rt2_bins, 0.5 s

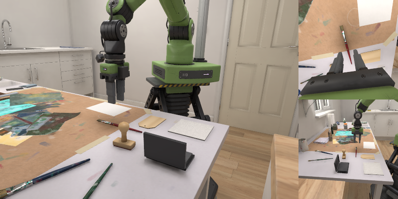R 283 -343 861, 0 0 -100, -67 75 1, 33. Camera 967 -412 1060, -92 25 -28, 26 97 2

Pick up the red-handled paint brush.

0 126 123 110 128 128 135 164
